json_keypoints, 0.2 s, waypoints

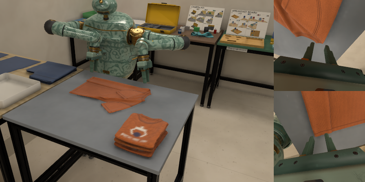R 386 44 71, 16 0 -99, 99 0 16, 33. L 390 421 76, 17 25 -95, -98 -1 -18, 33. Base. Camera 1633 915 686, -81 -36 -45, -42 91 3
{"right": {"points": [366.4, 43.2, 189.4, 359.7, 43.6, 66.6, 412.3, 43.6, 75.4]}, "left": {"points": [369.3, 391.7, 190.4, 363.9, 421.1, 71.2, 415.7, 421.4, 80.6]}, "base": [0.0, 0.0, 0.000]}

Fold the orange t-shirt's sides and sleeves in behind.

{"right": {"points": [368.2, 42.6, 191.1, 361.8, 42.9, 68.3, 414.4, 42.9, 77.2]}, "left": {"points": [372.9, 392.1, 192.7, 364.9, 420.5, 73.0, 420.6, 420.9, 82.8]}}
